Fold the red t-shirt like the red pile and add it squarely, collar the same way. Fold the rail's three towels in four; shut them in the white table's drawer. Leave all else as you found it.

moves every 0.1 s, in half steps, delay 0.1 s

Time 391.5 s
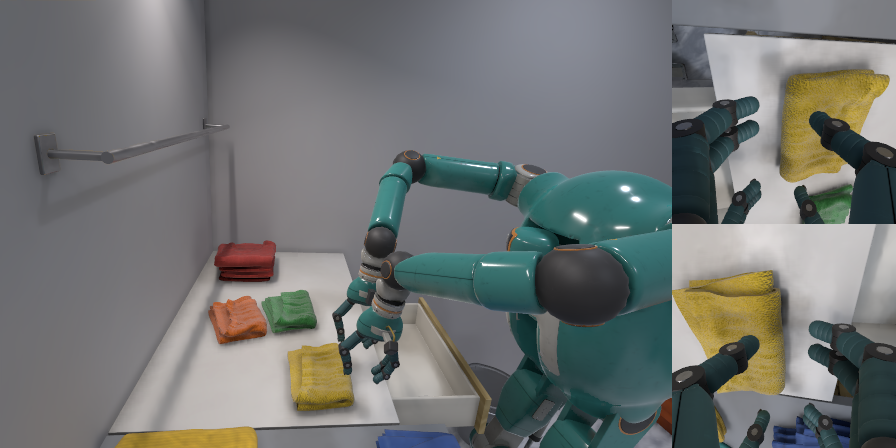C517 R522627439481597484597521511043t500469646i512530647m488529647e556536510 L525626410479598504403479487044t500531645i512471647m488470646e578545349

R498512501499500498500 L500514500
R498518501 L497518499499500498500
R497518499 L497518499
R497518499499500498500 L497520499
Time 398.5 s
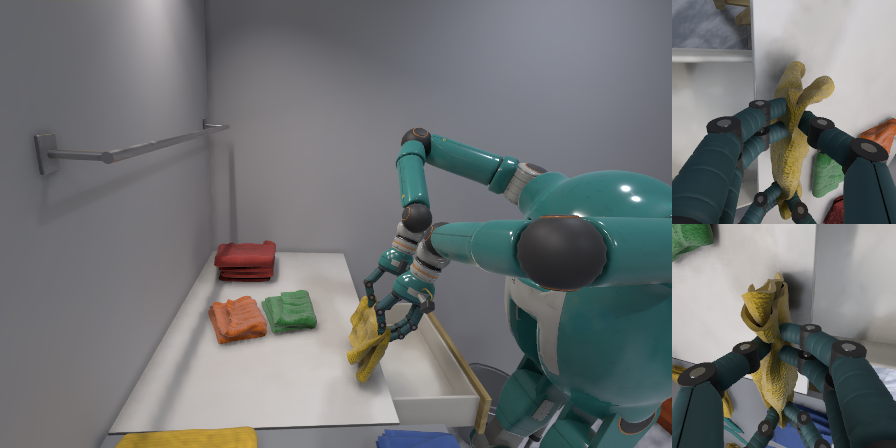C517 R538614458467593482593535510004t500481645i512503646m488502647e564521530 L542614429465594502407465487004t500519646i512497648m488498646e575538357

R537506523 L535506522
R534508520501500497500 L534508520501500497500
R532510519501500496500 L531512517501500497500e494504515
R529512518 L528514516
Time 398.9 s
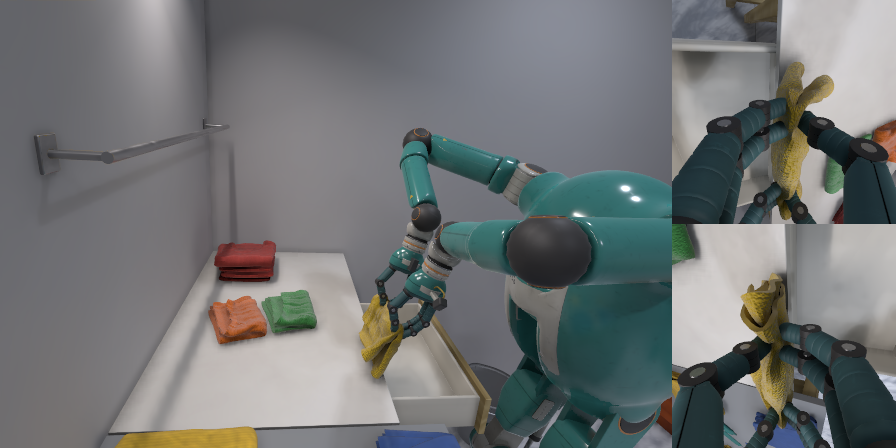C517 R546616463469594483594533510004t500481645i512503646m488502647e566521536 L549616434467594502406467487004t500518646i512497648m488498646e574540361

R526514515 L526514515499500498500
R525514513499500498500 L525514513
R525514513 L525514511501500497500
R520512510 L520512508
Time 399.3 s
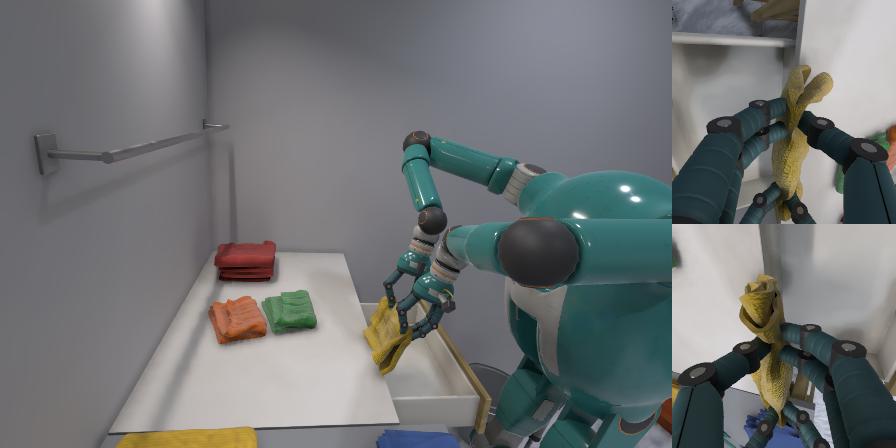C517 R552619466471594483595531510004t500482645i512503646m488502647e567523539 L555619437468595502406468487004t500518646i512497648m488498646e572541364

L510506505
L503502501
hold
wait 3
R511504503 L511506501
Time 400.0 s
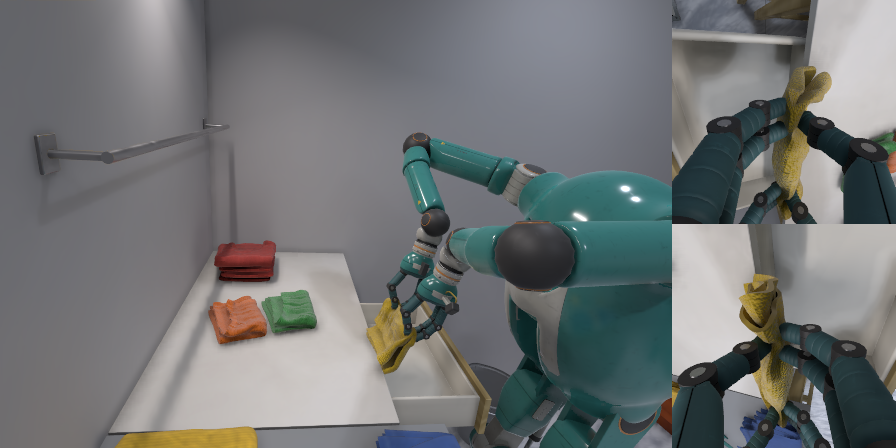C517 R553620467471594483595531510004t500482645i512503646m488502647e567524540 L557620438468595503406469487004t500518646i512497648m488498646e572543365

R520510504 L520510504
R523514505 L523514505
R519514506 L520514504
R514516504 L513516502
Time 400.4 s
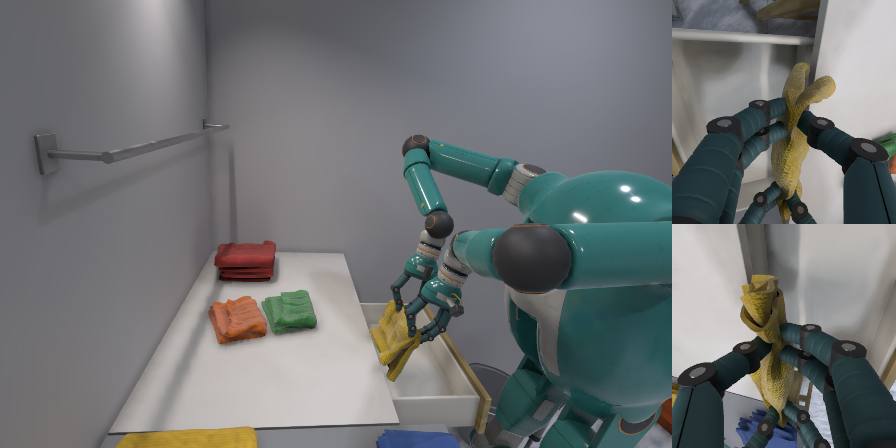C517 R557622468471594483595531510004t500482645i512503646m488502647e567526540 L560622439468595503406469487004t500518646i512497648m488498646e572544366

R509520501 L506520500
R501524502501500502500 L500524500499500503500
R494526502499500504500 L496526499e499512509
R491530499499500504500 L491530499499500504500e501514508
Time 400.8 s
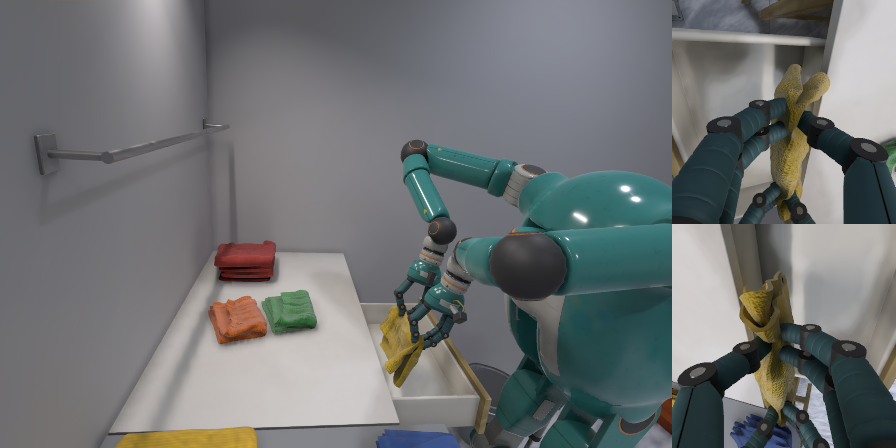C517 R559626468471594483594531510004t500482645i512503646m488502647e566530540 L562626439468595503406468487004t500518646i512497648m488498646e572548367

R489534499499500504500 L489534497499500504500e502520506
R487536498499502504500 L489538497499500504500e502524506
R489538497499502504500 L489540497499500504500
R487540498499500504500 L487540498499500504500
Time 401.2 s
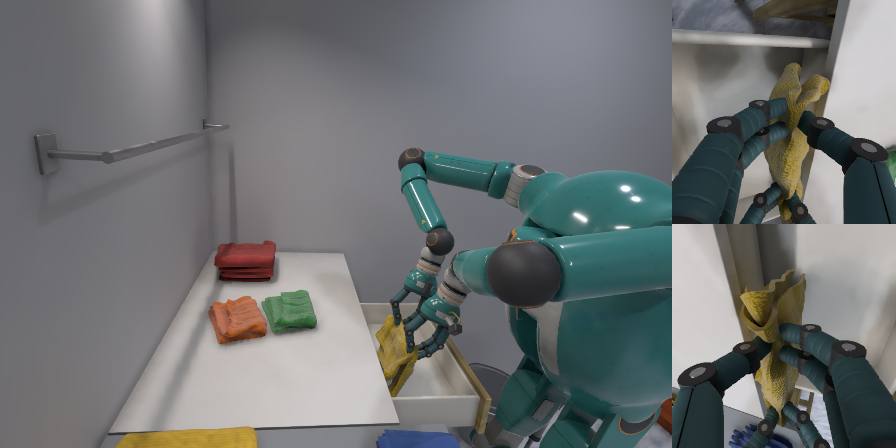C517 R556634468467593482593534510004t500481645i512503646m488502647e564537539 L560634439465594502407465487004t500518646i512497648m488498646e572552369

R489540497 L486540496
R493540498 L492540496
R497538499 L499540498
R510538499499500498500 L510538499501500497500
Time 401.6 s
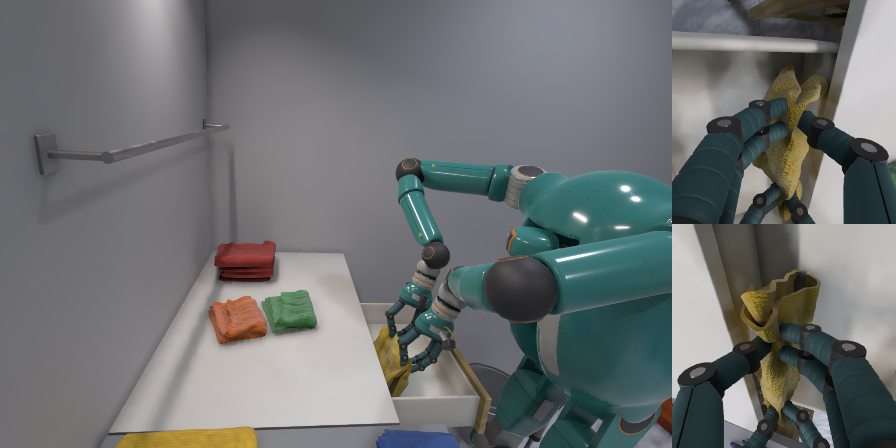C517 R554642467466592482593536510004t500481645i512503646m488502647e563544537 L557643439463593501408463487004t500519646i512497648m488498646e573558369

R521536499501500496500 L520536498501500496500e505520503
R527534499500500494500 L527534498500500494500e505520503
R529532499500500494500 L528534497500500494500e506522500
R529532499500500494500 L528532497502500493500e506522498
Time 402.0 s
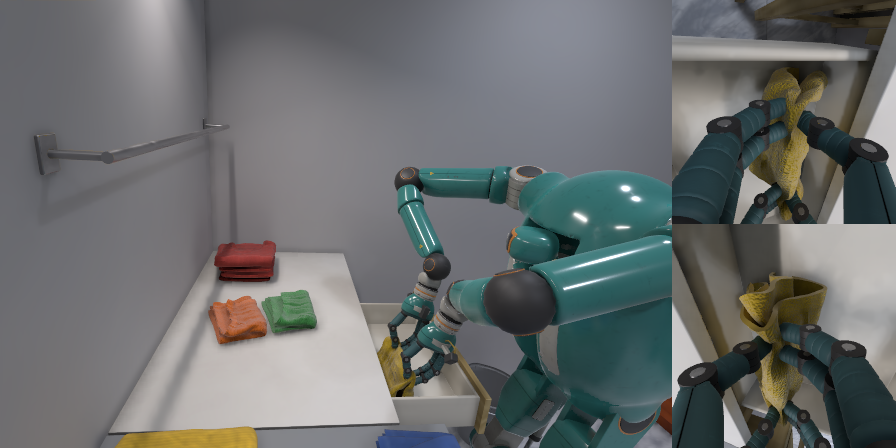C517 R557651467469593482594533510004t500482645i512503646m488502647e563551535 L561651438466594502407466487004t500518646i512497648m488498646e574563370

R527530499502500493500 L525528498502500493500
R523526501501500491500 L525528498501500491500
R523524499499500492500 L525526498501500491500
R523524499500498494500e499512490 L523524499500500494500
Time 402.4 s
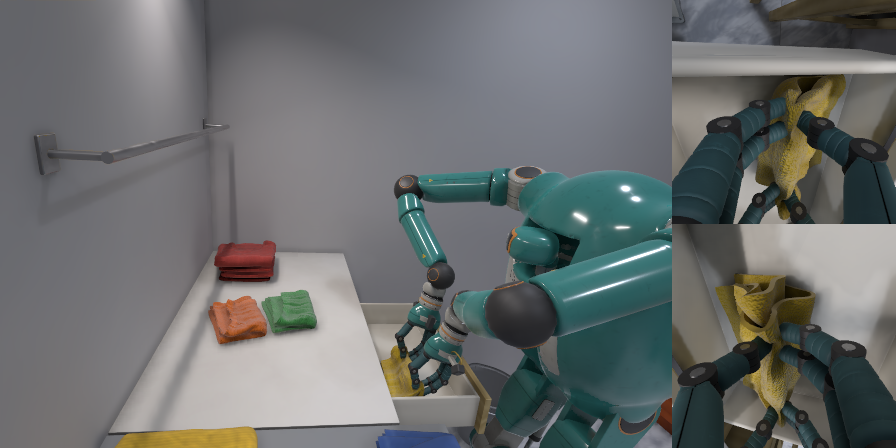C517 R563657467474595483595528510004t500482645i512503646m488502647e563556533 L567658438471596503405472487004t500518645i512497648m488497646e575568370

R521522499502498493500e496512489 L521522499500500494500
R517520501502500493500e499512492 L518520498501500491500
R519520500499500492500 L516520499501500491500
R517516501499500492500 L515516499502500493500
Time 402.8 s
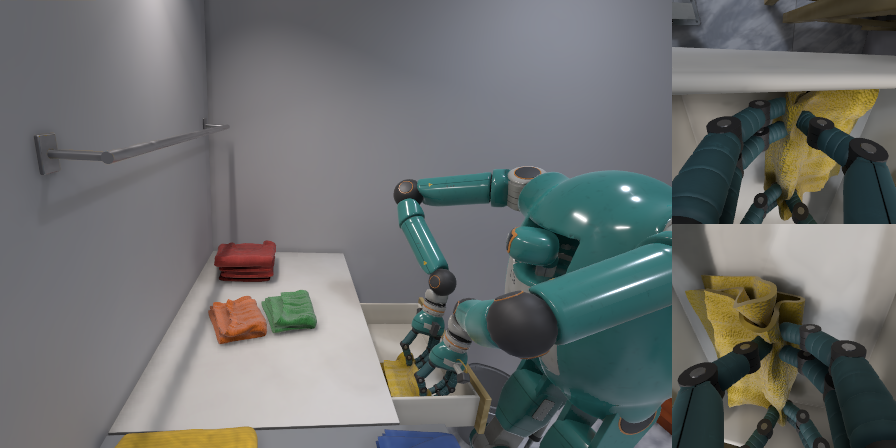C517 R568663467479596484597523511004t500482645i512503646m488502647e562560531 L572663438477597504403477487004t500518645i512497648m488497646e576572370

R516518503501500491500 L517518501502500493500
R513516502502500493500 L515516499500500494500
R513514502500500494500 L515516499500500494500i500520489
R509510501
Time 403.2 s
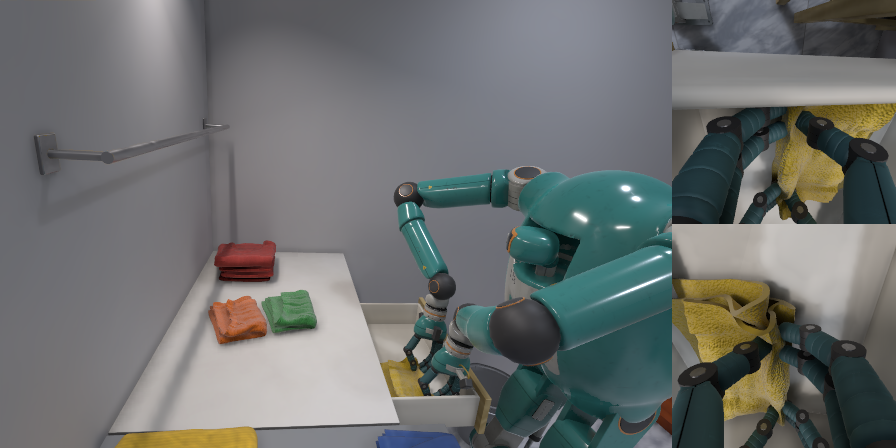C517 R572666467485598484598517511004t500482645i512503646m488502647e562561530 L575666438481598505402482487004t500518645i512497648m488497646e578574369

R505506503 L504504499499500498500
hold
L499504498
hold
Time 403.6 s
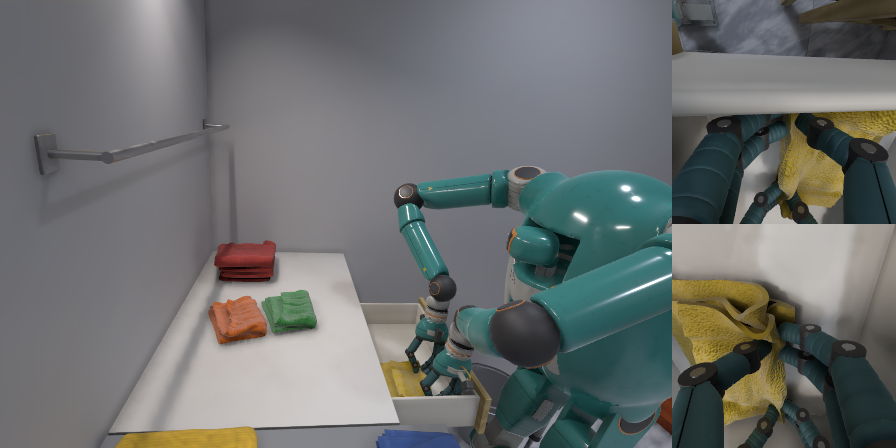C517 R573667466486598483598516511004t500482645i512503646m488502647e563562530 L576667438483598505402484487004t500518645i512497648m488497646e578575370

L499502498
Ri500486493m500484491 Li500519489m500514492
Rt500513495i500495496m500493495 L499502498499500498500t500485494i500510493m500506495
R499502503t500501499i500511500m500510499 Lt500499498i500491497m500489499
R499500503501500497500t500492501i500521501m500520500 L497500499t500508500i500479498m500479500
R499500503t500490501i500521501m500523500 Lt500511501i500479499m500478501
Rt500489501i500517500m500520500 L497498499t500512502i500482500m500483501
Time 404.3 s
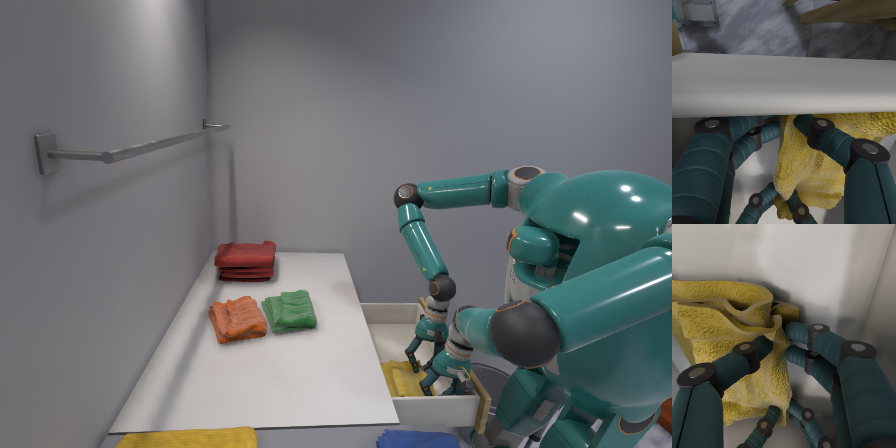C517 R573667467487598484598515512013t500481644i512512646m488511646e562562530 L576667438484599505402484487013t500518644i512488646m488488646e578575369

R496498501t500492501i500507500m500509500 L497498499499500498500t500509501i500493500m500493500
Rt500494501i500501500m500502500 L496496499t500506501m500499500
R497498499501500497500 Li500501500
L498498501502500499500
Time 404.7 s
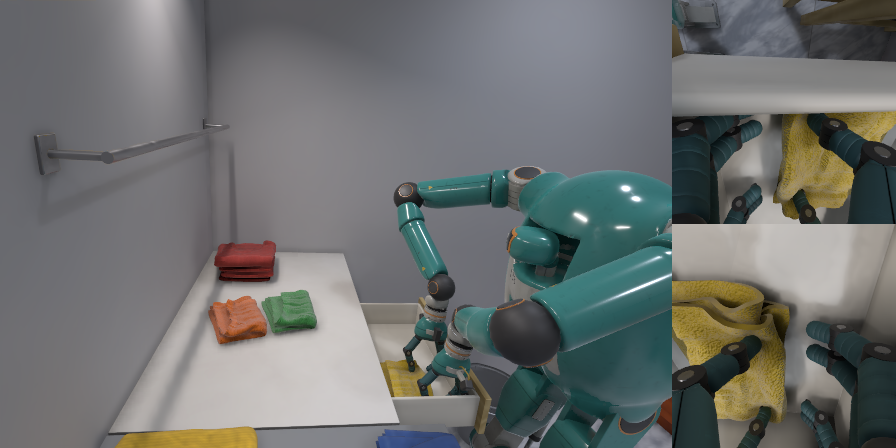C517 R572667467487598484598515512040t500471645i512527646m488527646e562561530 L576667438485599504402485487040t500530646i512473646m488473647e578574369

R497498499t500499500 Lt500500501
Rt500501500 Lt500499500
R498496501 L500496500t500498500
R500486500t500502500 L500486500499500498500t500498499
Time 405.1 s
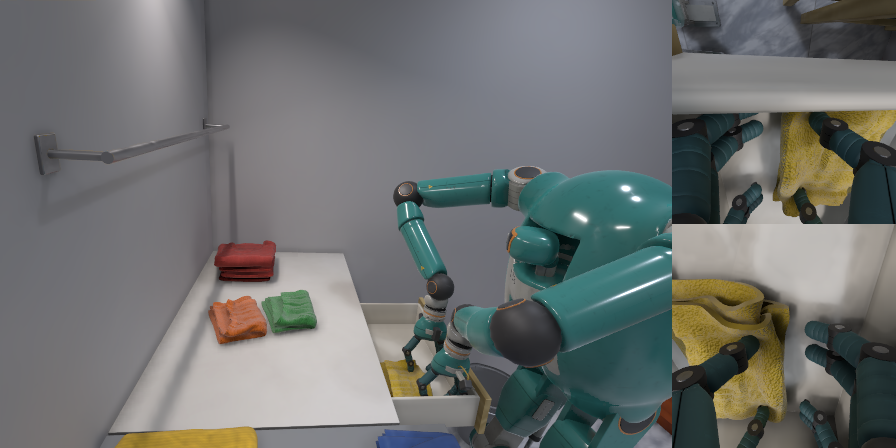C517 R572666467488598484598514512040t500470646i512526646m488527646e562560530 L576667438485599505402486487040t500531646i512473646m488474647e578574369

R500476500t500502500 L498476501t500497499e492480501
R500468500t500502500 L498468501e489474499
R498462501 L500462500
R498458501t500501500 L500456500
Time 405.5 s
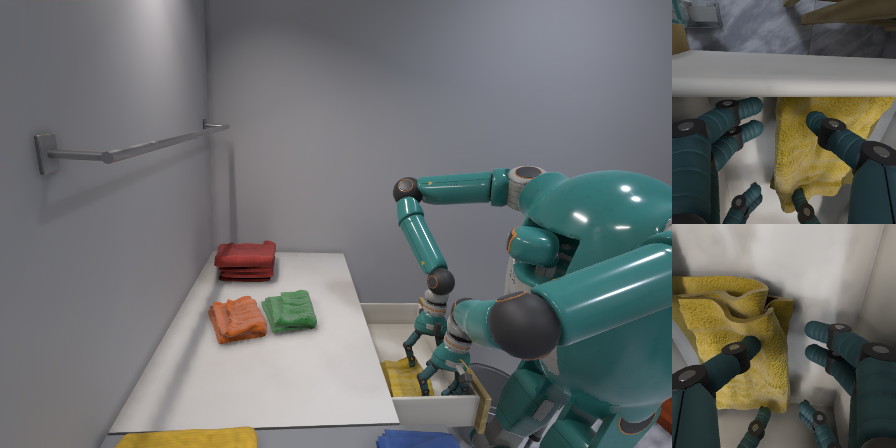C517 R572661467488598484598514512038t500472646i512526646m488527646e561557531 L575662438485599505402486487037t500528645i512473646m488474647e576570368

R497452499 L497452499
R497450499 L496450499
R493448498 L494448500501500502500
R491450497499500503500 L489450499e492460496
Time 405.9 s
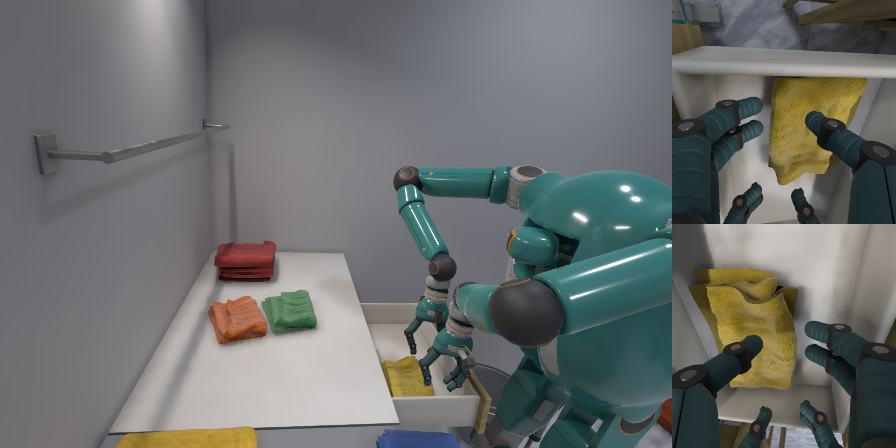C517 R571651467488598484598514512037t500473646i512526646m488527646e561548532 L575651438486599505402486487037t500528645i512473646m488474647e575564366

R487452498 L487454500499500503500
R485458499501500502500 L485458499499500503500
R485464499501500502500 L484462497499500503500
R485470499 L487468498
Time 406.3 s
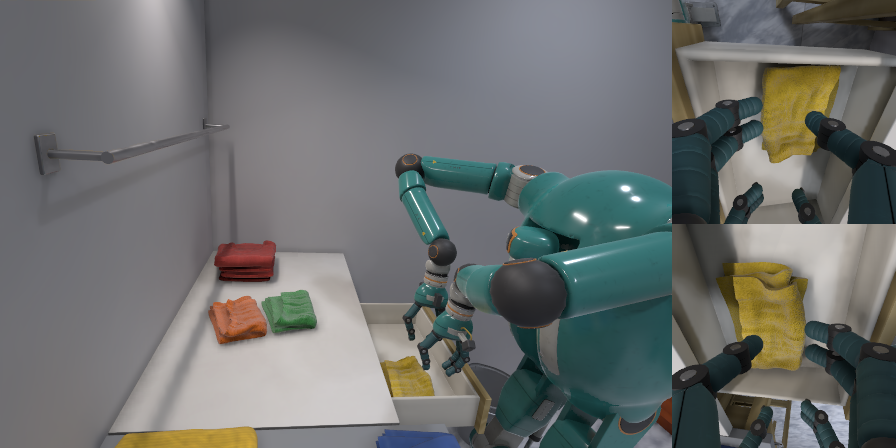C517 R569640466486598484598516512037t500473646i512526646m488527646e562539534 L572641438483598505402484487037t500528645i512473646m488474647e573556365

R487474498499502503500 L489474499501500502500
R493484498 L491486499
hold
hold
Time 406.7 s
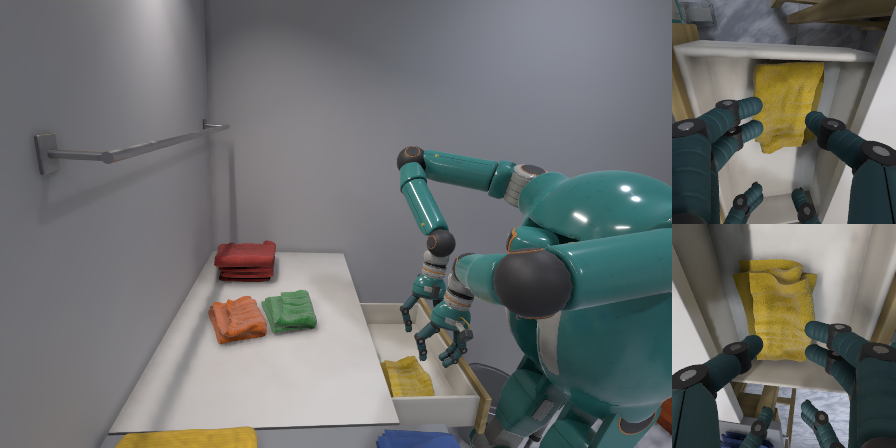C517 R566635466485597484598517511037t500473646i512526646m488527646e563534535 L570635437482598505402483487037t500528645i512473646m488474647e573552364

hold
R484492501t500496500i500504500m500503500 L486492502t500504500i500497500m500496500
R467484502501500502500 L471484501499500503500
R458478501m500503500 L460478501t500503500
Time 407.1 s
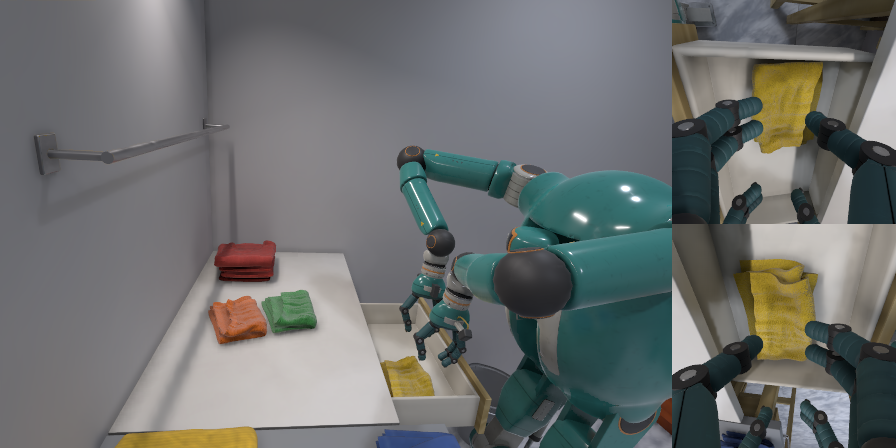C517 R565634466485597484598517511038t500472646i512527646m488527646e563533535 L569634437482598505402483487038t500528645i512473646m488473647e573552364

R456478502501500502500 L456478502
R450478502 L450478502501500502500i500499500e497478503
R444482502499500503500 L446480503499500504500
R435488502499498503500 L438486504499498504500
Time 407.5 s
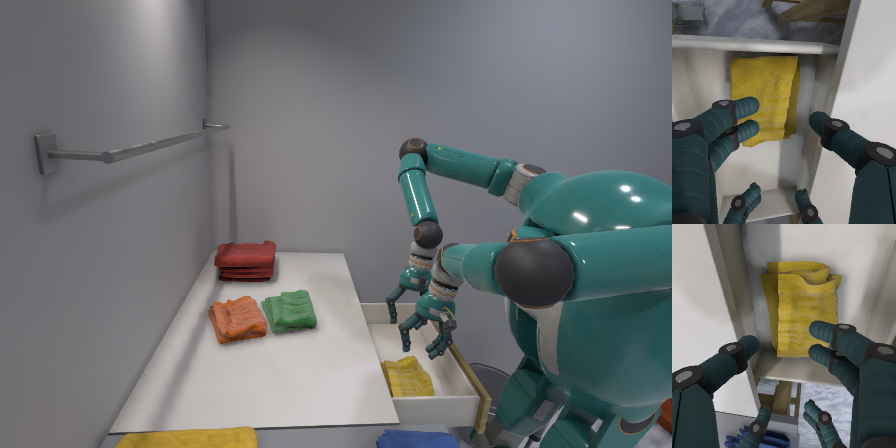C517 R555629466483597484598519511044t500469646i512530647m488530646e564528535 L559630437480598504403481487044t500531645i512471646m488470647e573547364

R430492504e499484490 L432492504501496502500
R425496504501496502500 L429496502500496500500
R423498502501494502500 L427498503500496500500
R425500502500494500500 L426498506501494502500
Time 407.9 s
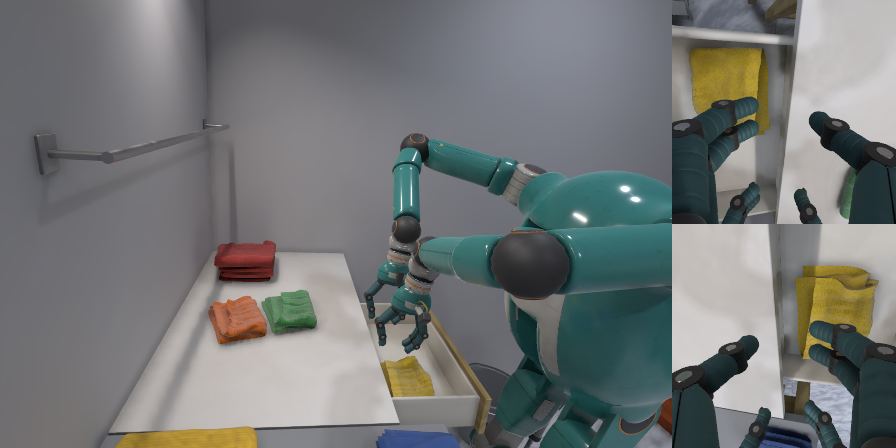C517 R540627467482597483597520513044t500469646i512530647m488530646e564525534 L544627438479598503403480485044t500531645i512470646m488470647e572546367

R427500503500494500500 L428500505501494502500
R432500504501494502500 L434500503500494500500
R435500502501494502500 L438500504500494500500
R442500502500496500500 L444500504
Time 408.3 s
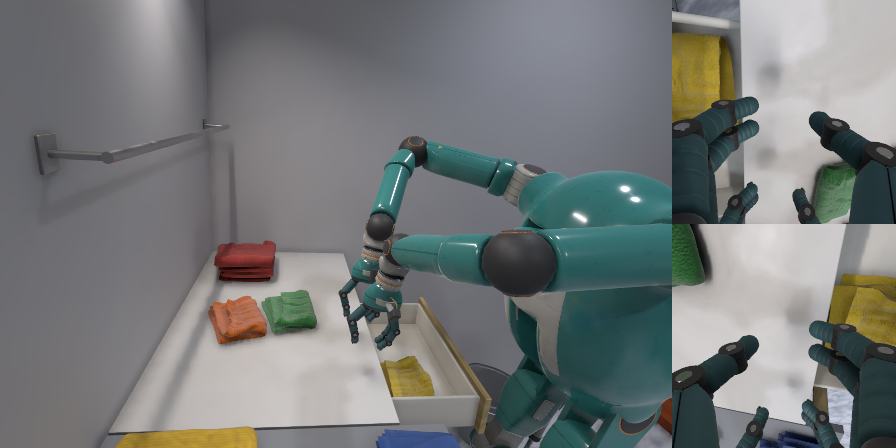C517 R524627467483597483596520517044t500469646i512530647m488530646e562527531 L528627439479598503404480481044t500531645i512470646m488470647e571548372

R448500502500496500500 L451500504501496502500
R454500502e493514485 L454498502
R460500501498498501500e495510485 L461500502500498500500
R475500500e497508492 L477500501
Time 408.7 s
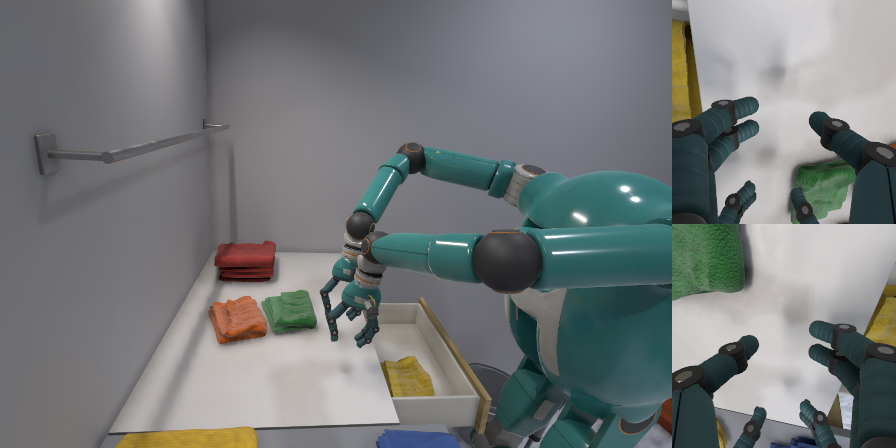C517 R512627468484597482596520520044t500469646i512530647m488530646e560531529 L517627439479598502405480478044t500531645i512470646m488470647e570550378

hold
hold
R500498500501500502500 L500498500499498503500
hold
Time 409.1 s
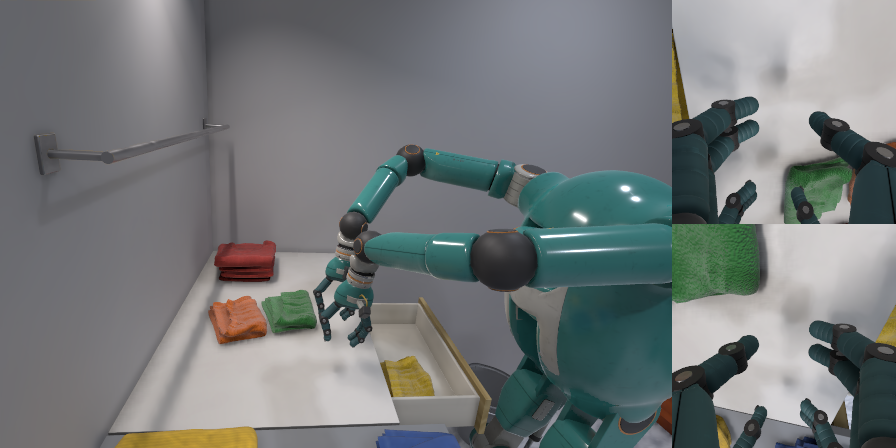C517 R509627468483597481596520520044t500469646i512530647m488530646e560533528 L514627439479598502405480477044t500531645i512470646m488470647e570551381

L500500500500500500500
hold
hold
hold
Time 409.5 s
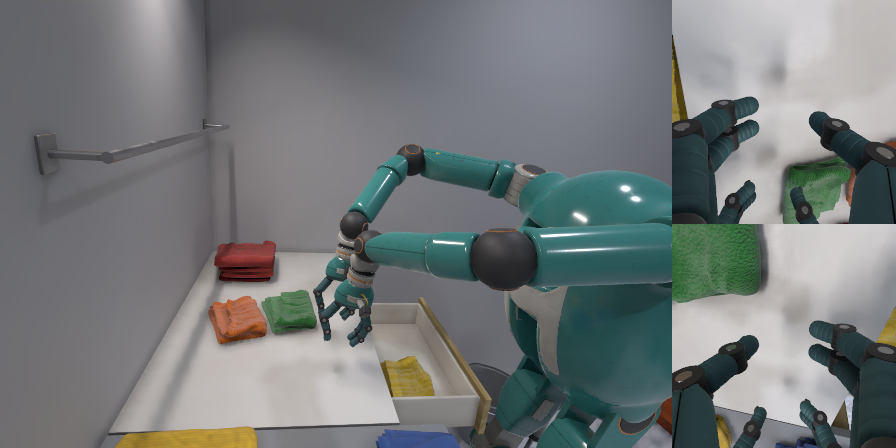C517 R509627468483597482596521520044t500469646i512530647m488530646e560532528 L514627439478598502405479477044t500531645i512470646m488470647e570551381

B501497500
B501491500
B502485500
B503479500
B503474500
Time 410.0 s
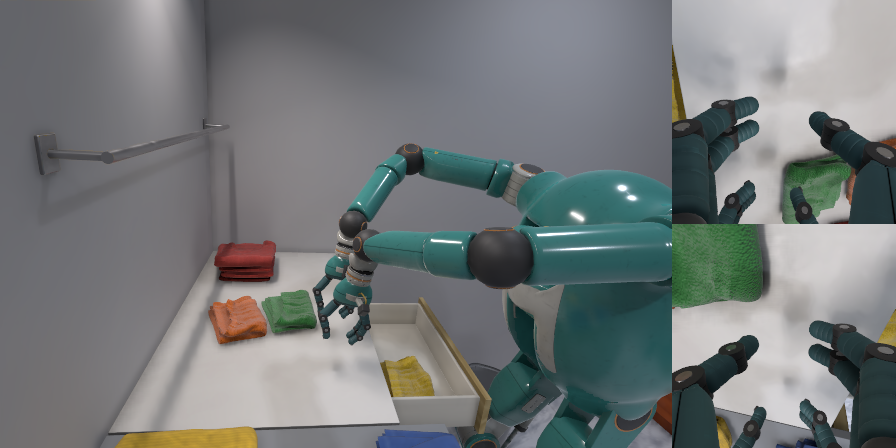C517 R508627471483597482596521520044t500469646i512530647m488530646e559532531 L513627442478598502405479477044t500531645i512470646m488470647e569551384

B503470501
R501500502 B504468501
L501500502 B504467500
B504466500
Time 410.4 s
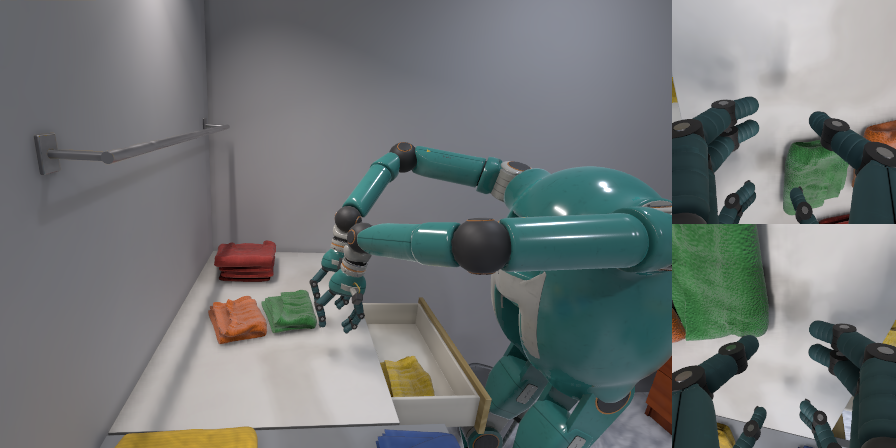C517 R505627483483597482596521521044t500469646i512530647m488530646e556532543 L510627455478598502405479477044t500531645i512470646m488470647e566551396

B504466500
B504468500
B504471500
B503475501
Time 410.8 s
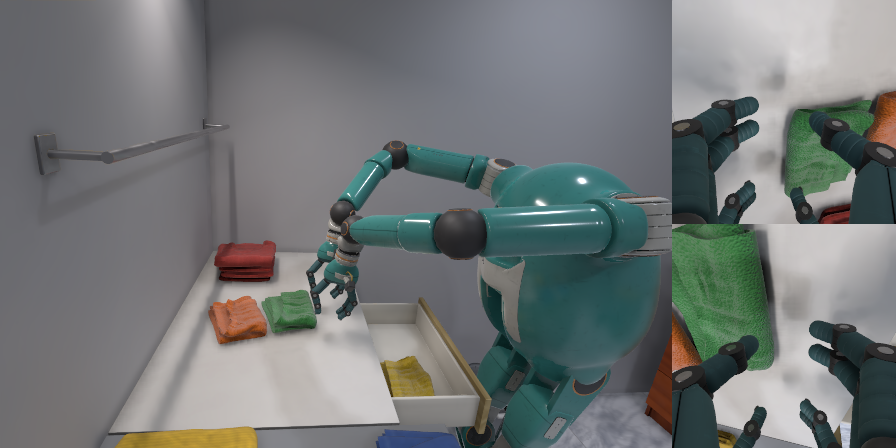C517 R501627498483597481596521520044t500469646i512530647m488530646e552532558 L506627470478598501405479477044t500531645i512470646m488470647e563551411

B502480501
B502486500
B501492500
hold
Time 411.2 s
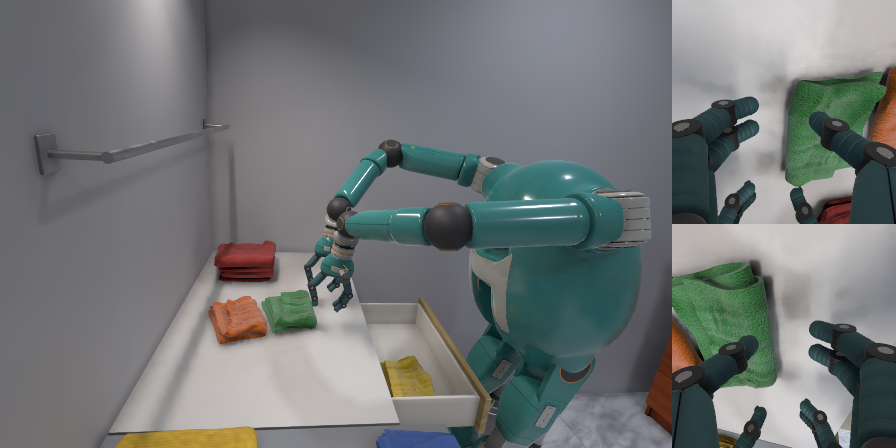C517 R499627507483597481596521521044t500469646i512530647m488530646e550532567 L504627479478598501405479477044t500531645i512470646m488470647e561551420

hold
hold
hold
hold
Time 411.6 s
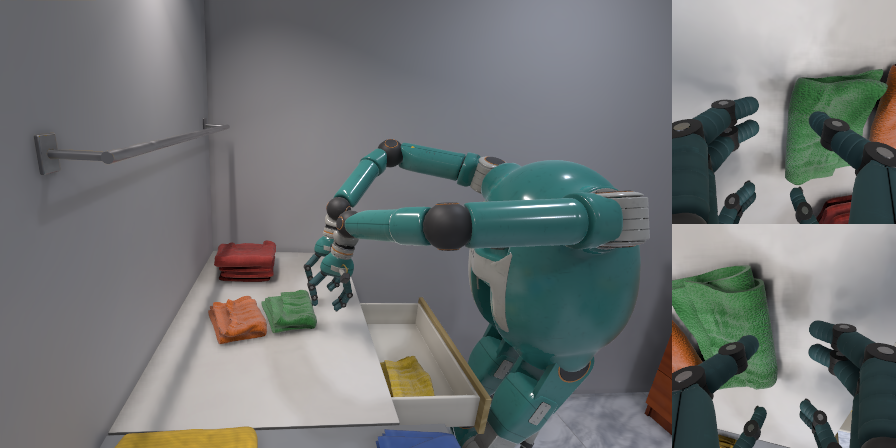C517 R499627507483597481596521521044t500469646i512530647m488530646e550532567 L504627479478598502405479477044t500531645i512470646m488470647e561551420

R499508503 L499506503
R497514505 L497510503
R496518506500498500500 L497514505
R494520506 L496514506500498500500
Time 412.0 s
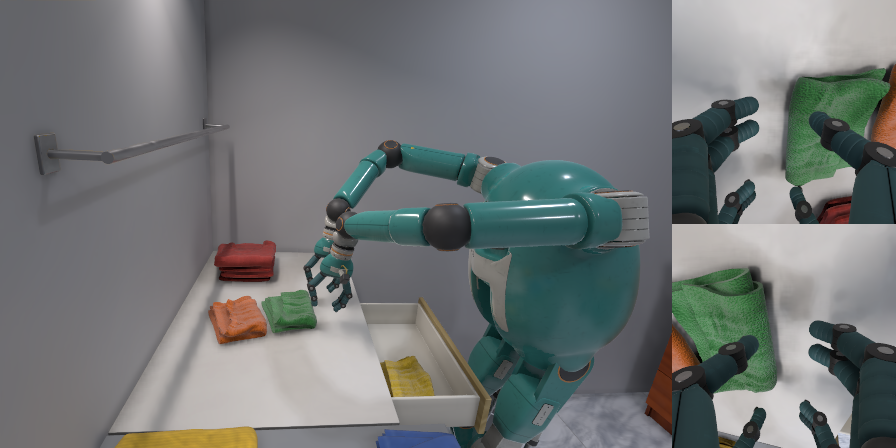C517 R498628508483597482596521521044t500469646i512530647m488530646e550533567 L504628479478598501405479477044t500531645i512470646m488470647e561551421

R494522506500498500500 L496516506
R492520507 L496516506
R489518506500498500500 L496516506500498500500
R486518502500496500500 L494518506
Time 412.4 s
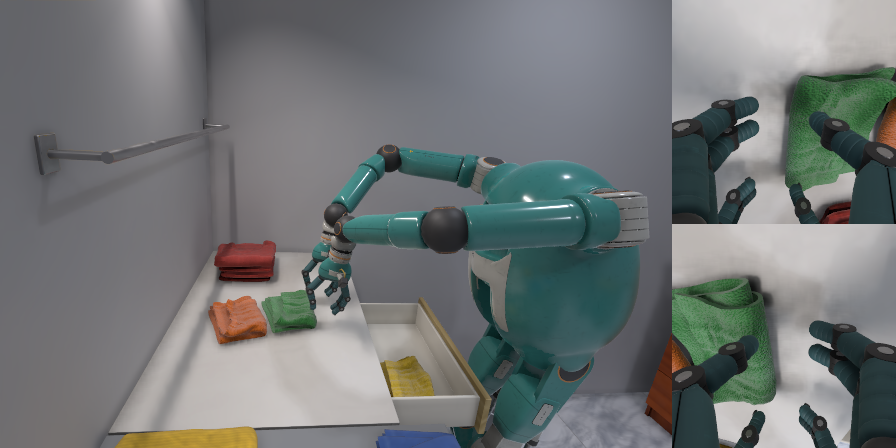C517 R497633509483597481595521522044t500469646i512530647m488530646e549537567 L503631480478598501405479476044t500531645i512470646m488470647e561554424

R478514499500496500500 L489518504499496498500
R473512496500496500500 L483516499499494498500
R471508495501494497500 L482514497502494499500
R471506495501494497500 L482514497502494499500
